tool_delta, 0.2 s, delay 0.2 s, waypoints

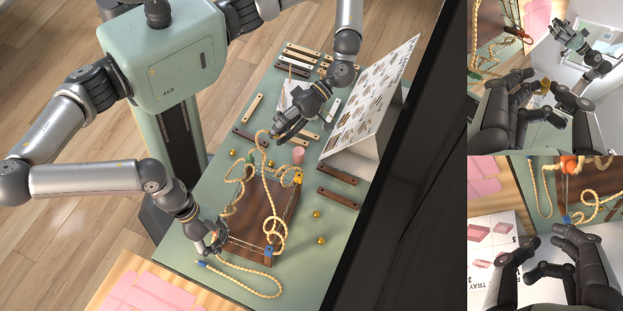R -105 1202 479, 42 89 -16, 51 -9 86, 15, tips 0 -16 145, 23 19 147, 0 16 146, -23 -21 97. L 44 1108 750, -77 35 -54, -16 -92 -37, 11, tips 0 15 146, 23 -25 146, 0 -13 147, -23 22 97. Base. Camera 1442, -5 85 52, 100 6 0

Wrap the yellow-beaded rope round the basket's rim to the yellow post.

R500499500499500501501t500500500i500500500m500500500r500500501 L499498502500499500489t500493498i500501500m500508497r500500501 B500500500
